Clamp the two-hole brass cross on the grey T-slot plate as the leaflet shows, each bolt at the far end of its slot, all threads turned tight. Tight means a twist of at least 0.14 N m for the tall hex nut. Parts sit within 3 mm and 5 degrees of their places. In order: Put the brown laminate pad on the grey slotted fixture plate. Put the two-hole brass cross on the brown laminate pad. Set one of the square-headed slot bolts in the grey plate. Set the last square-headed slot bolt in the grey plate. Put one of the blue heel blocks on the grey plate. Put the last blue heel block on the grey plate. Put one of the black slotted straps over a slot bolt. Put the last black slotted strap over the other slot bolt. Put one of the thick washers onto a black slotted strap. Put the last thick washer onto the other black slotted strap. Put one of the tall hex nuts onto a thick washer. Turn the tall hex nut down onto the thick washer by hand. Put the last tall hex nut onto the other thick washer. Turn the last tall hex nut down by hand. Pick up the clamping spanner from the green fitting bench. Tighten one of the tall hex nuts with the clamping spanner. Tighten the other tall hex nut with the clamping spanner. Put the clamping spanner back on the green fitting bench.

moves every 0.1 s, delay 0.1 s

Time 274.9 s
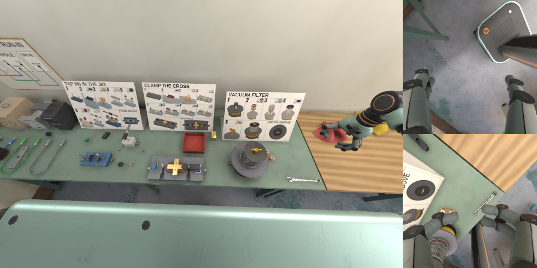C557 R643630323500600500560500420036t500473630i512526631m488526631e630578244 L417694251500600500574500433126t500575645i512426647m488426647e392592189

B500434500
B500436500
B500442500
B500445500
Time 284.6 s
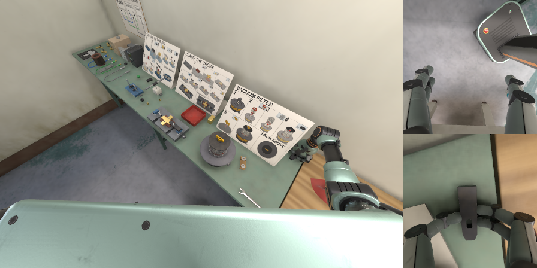C557 R641687332500600500560500420021t500479629i512518630m488518630e607608262 L417694251500600500574500433126t500575645i512426647m488426647e396592188

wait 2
Ri500491496
R499497499
R499492499
R500485499499500501500
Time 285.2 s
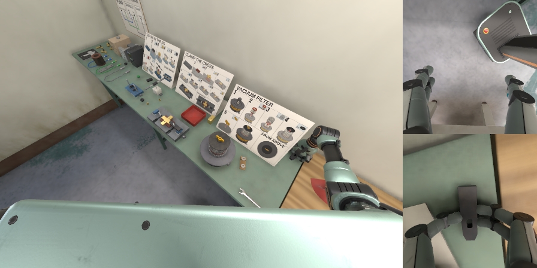C557 R641687332500600500560500420021t500480629i512517631m488517630e607608262 L417694251500600500574500433126t500575645i512426647m488426647e396592188

R502478497
R504471494
R504463489
R505456486
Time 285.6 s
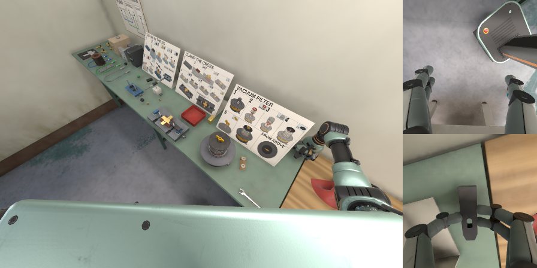C557 R642676330500600500560500420021t500480629i512517631m488517630e611606259 L417694251500600500574500433126t500575645i512426647m488426647e396592188

R504450487
R502443490
R500437493
R499438495
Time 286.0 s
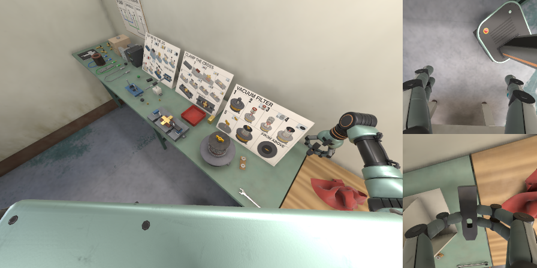C557 R644654326500600500560500420021t500480629i512517631m488517630e622597250 L417694251500600500574500433126t500575645i512426647m488426647e396592188

R499445496
R499454497
R499468498
R499479499
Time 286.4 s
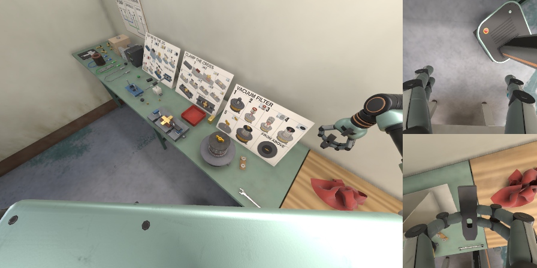C557 R643632324500600500560500420021t500480629i512517631m488517630e631583246 L417694251500600500574500433126t500575645i512426647m488426647e396592188

R499490499
hold
hold
hold
B501502497
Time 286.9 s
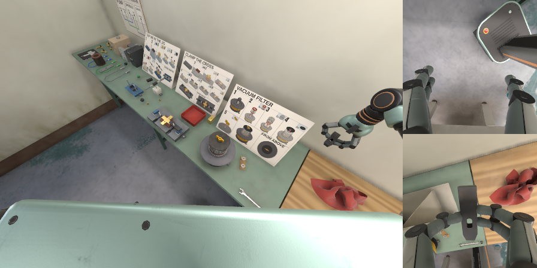C557 R643629324499600499560500420021t500480629i512517631m488517630e632580246 L417694251500600500574500433126t500575645i512426647m488426647e396592188

B502507487
B505513475
B508520463
B510527452
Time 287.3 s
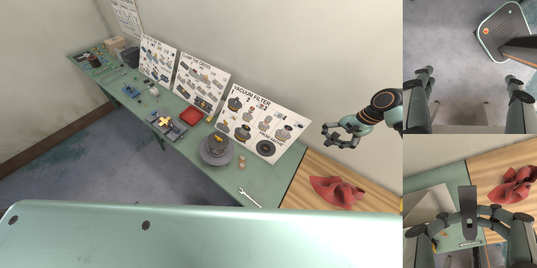C557 R643629324499600499560500420021t500480629i512517631m488517630e631580247 L417694251500600500574500433126t500575645i512426647m488426647e395592189

B511531443
B514534435
B516538429
B516540426
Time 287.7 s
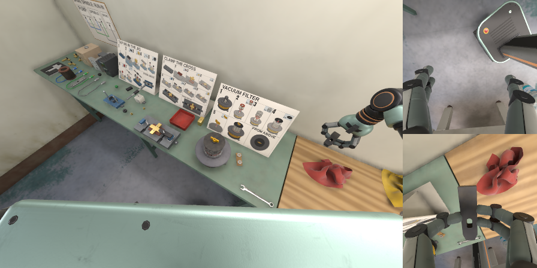C557 R643628324499600500560500420021t500480629i512517631m488517630e632580247 L417694251500600500574500433126t500575645i512426647m488426647e396592189

B517540424
B517539425
B516538429
B514536433
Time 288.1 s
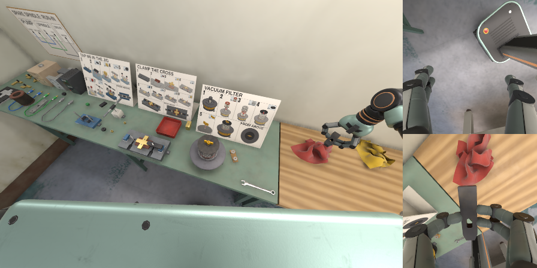C557 R643629324499600500560500420021t500480629i512517631m488517630e633580247 L418694251500600500574500433126t500575645i512426647m488426647e396592189

B512532440
B510526450
B508521460
B506515471
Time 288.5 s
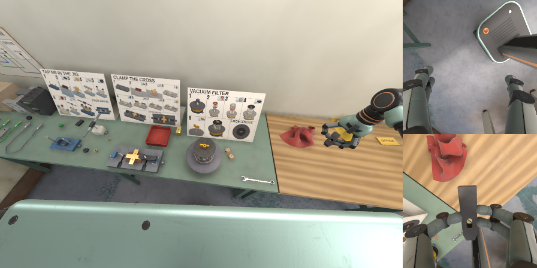C557 R644628324500600500560500420021t500480629i512517631m488517630e633580246 L418694251500600500574500433126t500575645i512426647m488426647e397592188

B503509483
B501504494
B500505500
B500510501
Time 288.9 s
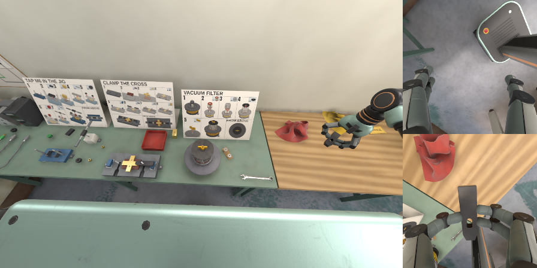C557 R643629324499600499560500420021t500480629i512517631m488517630e633580246 L418694251500600500574500433126t500575645i512426647m488426647e396592188

B500517500
B500524500
B499531500
B499536500
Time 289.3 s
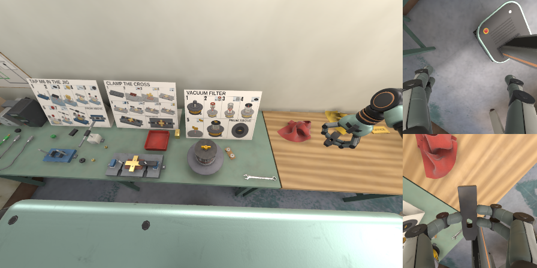C557 R642629324499600500560500420021t500480629i512517631m488517630e631580246 L416694251500600500574500433126t500575645i512426647m488426647e394592189

B499541500
B500547500
B500551500
B499555500
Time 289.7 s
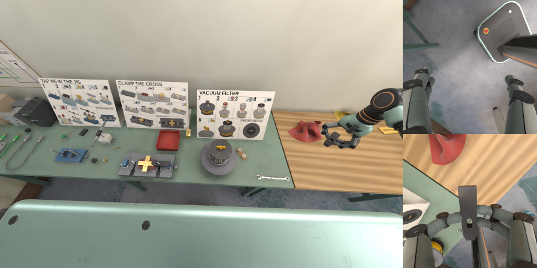C557 R643629324499600499560500420021t500480629i512517631m488517630e631580247 L417694251500600500574500433126t500575645i512426647m488426647e395592189

B499558500
B499563500
B499567500
B499568500
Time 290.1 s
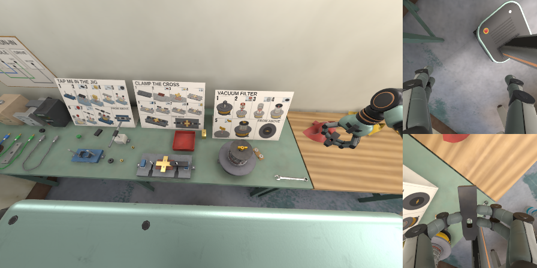C557 R643629324499600499560500420021t500480629i512517631m488517630e631580246 L417694251500600500574500433126t500575645i512426647m488426647e395592188

B499570500
B499570499
Ri500490495 B499572499
B500570500
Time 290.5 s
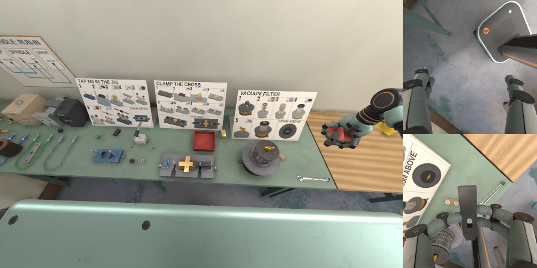C557 R643629324499600499560500420021t500480629i512517631m488517630e632580246 L417694251500600500574500433126t500575645i512426647m488426647e395592188

B499572500
B499571500
B499570500
B499567500
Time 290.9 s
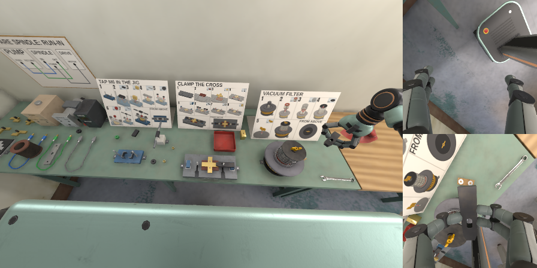C557 R643629324499600499560500420021t500480629i512517631m488517630e632580246 L417694251500600500574500433126t500575645i512426647m488426647e395592188

B499564500
B499560500
B499558500
B499553500
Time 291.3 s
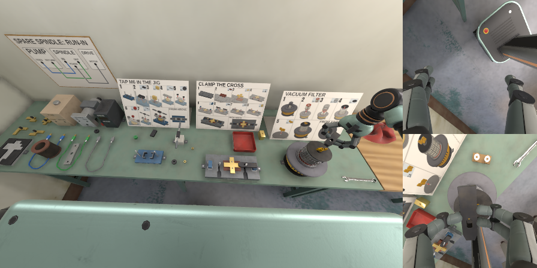C557 R644628324500600499560500420021t500480629i512517631m488517630e633580246 L418694251500600500574500433126t500575645i512426647m488426647e396592188

B500548500
B500543500
B500539500
B500533499
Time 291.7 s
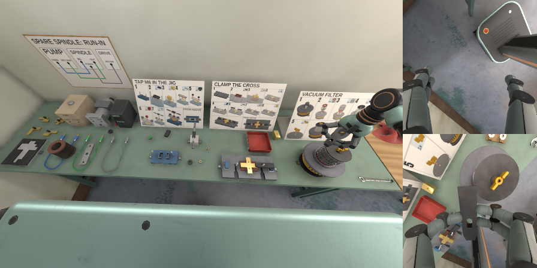C557 R644628324500600499560500420021t500480629i512517631m488517630e633580246 L418694251500600500574500433126t500575645i512426647m488426647e397592188

B500526499
B499521500
B499515501
B500508500
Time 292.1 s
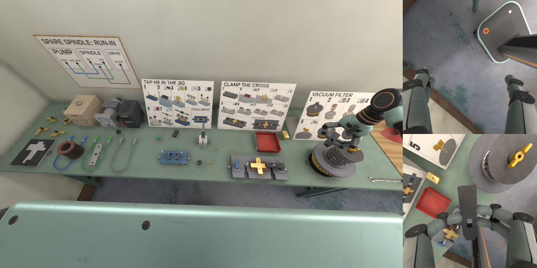C557 R644629324500600499560500420021t500480629i512517631m488517630e633580246 L418694251500600500574500433126t500575645i512426647m488426647e396592188

hold
hold
hold
hold
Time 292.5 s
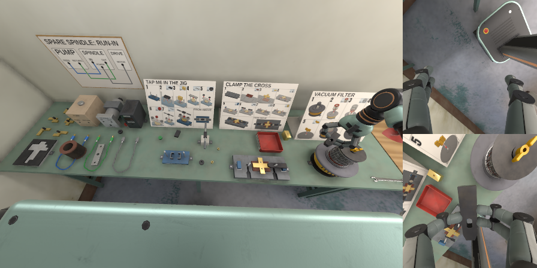C557 R643629324500600499560500420021t500480629i512517631m488517630e632580246 L418694251500600500574500433126t500575645i512426647m488426647e396592188

hold
hold
R493500498500496500500
R488503498500491500500
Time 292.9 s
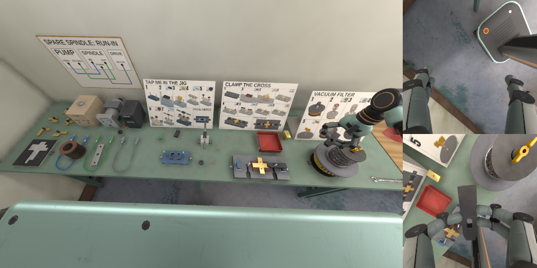C557 R643629324499600499560500420021t500480629i512517631m488517630e632580246 L417694251500600500574500433126t500575645i512426647m488426647e396592188

R482507497500484500500
R475510496500478500500
R468512495501473500500
R463513494501470500500
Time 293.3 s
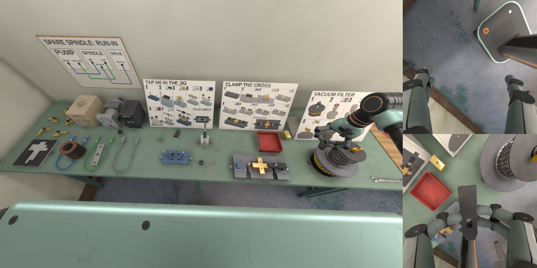C557 R636632323500600499577500436021t500480629i512517631m488517630e631583245 L417694251500600500574500433126t500575645i512426647m488426647e396592188

R461514493500468500500
R461515494500467500500
R462515495500468501500
R463515494500469501500
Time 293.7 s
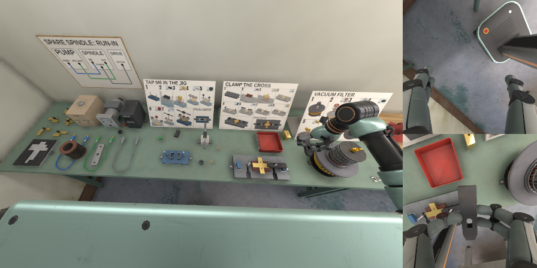C557 R620639321500600500598500479021t500480629i512517631m488517630e627591243 L417694251500600500574500433126t500575645i512426647m488426647e396592188

R463515494500468500500
R462515494500468500500
R462515495500468500500
R462515494501467500500
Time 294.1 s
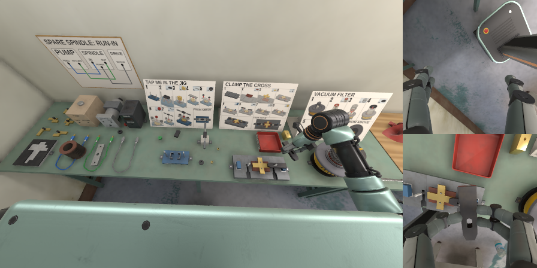C557 R603647319500600500596500528021t500480629i512517631m488517630e616605242 L417694251500600500574500433126t500575645i512426647m488426647e396592188

R463515494501468500500
R463516494502468500500
R463515494502468500500
R463515494502467500500
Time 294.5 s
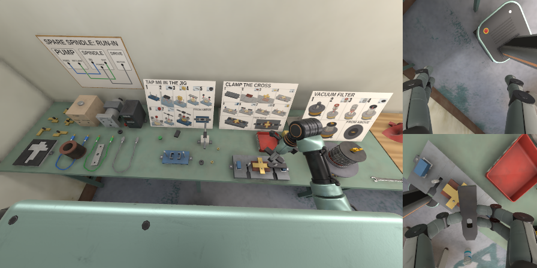C557 R587654317500600502571499570021t500480629i512517631m488517630e598619241 L418694251500600500574500433126t500575645i512426647m488426647e396592188

R463515494502468499500
R465514495500470499500
R470512496498474499500
R477510496498479499500
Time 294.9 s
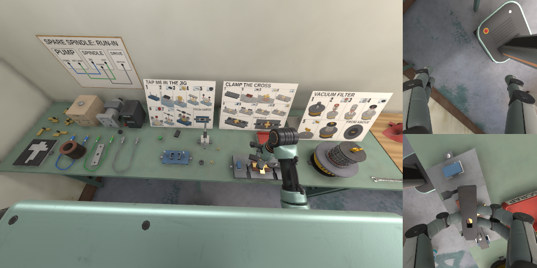C557 R571661315499600503530497595021t500479629i512517631m488517630e574628238 L418694251500600500574500433126t500575645i512426647m488426647e396592189

R486507497498486500500
R493505499499492500500
R497506499500496500500
R499507499
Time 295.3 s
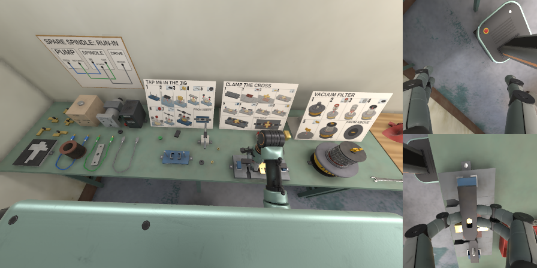C557 R564665314500600500507500600021t500479629i512517631m488517630e562630237 L418694251500600500574500433126t500575645i512426647m488426647e396592188

R500504499
R500501499
hold
hold
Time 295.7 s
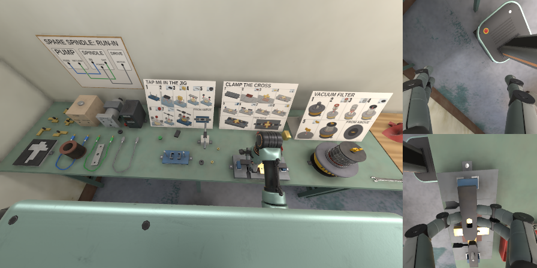C557 R563668313500600500506500600021t500479629i512517631m488517630e561630237 L418694251500600500574500433126t500575645i512426647m488426647e396592188

hold
hold
hold
R501499500
R502499500
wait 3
